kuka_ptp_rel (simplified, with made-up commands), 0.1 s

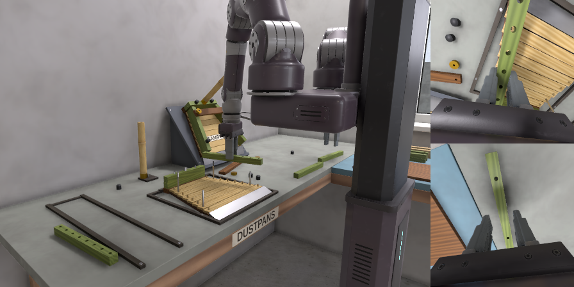R joints 71 67 33 32 0 47 24, 230 -681 82, 0 0 -100, 99 -10 0, 39. L joints -37 34 47 80 0 19 50, 359 -34 121, 0 0 -100, -24 97 0, 21. Torso joints 823. Base. Camera -307 820 388, 64 -74 -20, -75 -66 0

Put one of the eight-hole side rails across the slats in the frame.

R: PTP_REL {A1 -0.03, A2 0.48, A3 -0.21, A4 -0.24, A5 0.00, A6 -0.03, A7 0.03}
L: PTP_REL {A1 -0.01, A2 0.26, A3 0.10, A4 -0.12, A5 0.00, A6 -0.24, A7 0.02}
L: GRIP(0.2)
